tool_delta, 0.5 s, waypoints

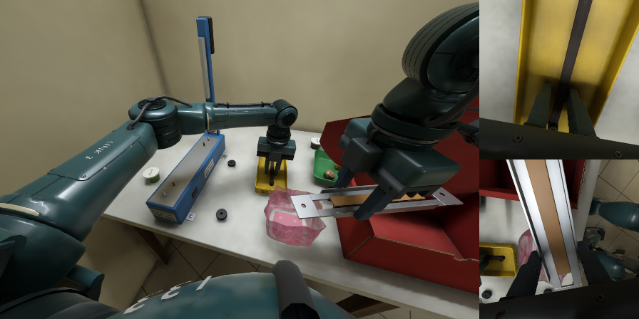R 190 225 166, 0 100 0, 10 0 -99, 49. L 111 389 401, -1 100 0, 98 1 -19, 22. Base. Head 14 40. Camera 405, 0 65 76, 100 0 0

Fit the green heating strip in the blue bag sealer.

R500500499500500500491 L499498473500500500512 B500500500 E500499
